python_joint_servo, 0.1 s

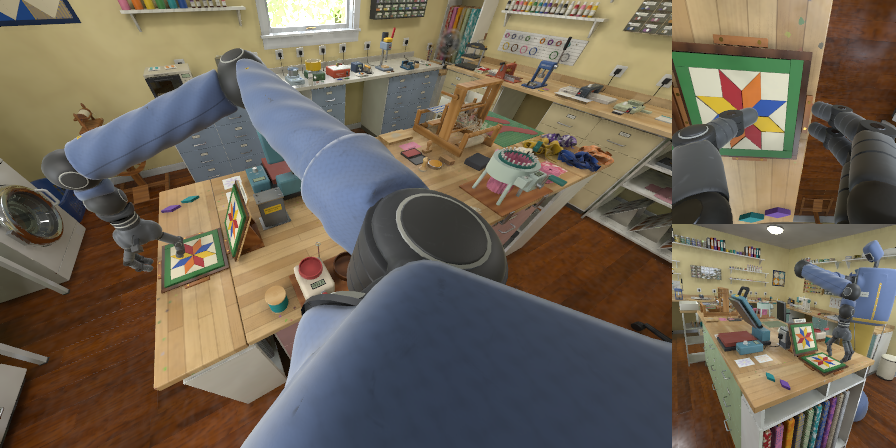R joints 98 34 -111 95 -72 4 97, 810 -200 77, 1 0 -100, 59 81 1, 69, tips 0 -46 176, 15 45 176, -15 45 176. Torso joints 764. Base. Head -63 47. Camera 95 -76 718, 30 -61 -73, -89 -45 0
arm.servo_j([1.711, 0.600, -1.945, 1.665, -1.258, 0.069, 1.686])
arm.gripper.move(0.069)
arm.move_thumb(0.000, -0.046, 0.176)
arm.move_index(0.015, 0.045, 0.176)
arm.move_middle(-0.015, 0.045, 0.176)
torso.move(0.764)
base.move(0.000, 0.000, 0.000)
head.move(-1.107, 0.820)

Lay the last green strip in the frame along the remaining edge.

arm.servo_j([1.773, 0.650, -1.928, 1.732, -1.311, 0.107, 1.699])
arm.gripper.move(0.070)
arm.move_thumb(0.000, -0.048, 0.175)
head.move(-1.104, 0.821)
